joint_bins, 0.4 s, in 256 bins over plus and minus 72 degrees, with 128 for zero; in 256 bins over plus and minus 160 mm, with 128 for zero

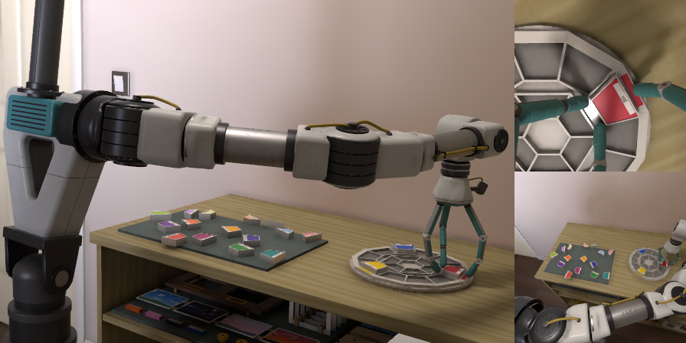R joints 89 66 -76 50 -97 93 -49, 590 -622 29, 0 0 -100, -85 -53 0, 49, tips 0 -22 198, 43 25 200, -19 10 198. Torso joints 258. Base. Camera -776 -1072 494, 80 56 -19, 58 -81 4

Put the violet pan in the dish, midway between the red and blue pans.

129 128 128 128 128 129 128 70 128 128 128 127 128 128 128 128 128 128 128 128 128
